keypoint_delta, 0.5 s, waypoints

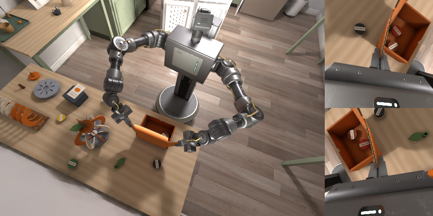R -158 858 294, 41 82 -40, -70 0 -72, 2. L 129 856 177, -58 82 0, 0 0 100, 2. Base. Camera 1017, 4 90 43, 100 -5 0

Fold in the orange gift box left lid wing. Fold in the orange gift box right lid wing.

R545506537450496451449495469 L492505558502496430516495442 B500500500
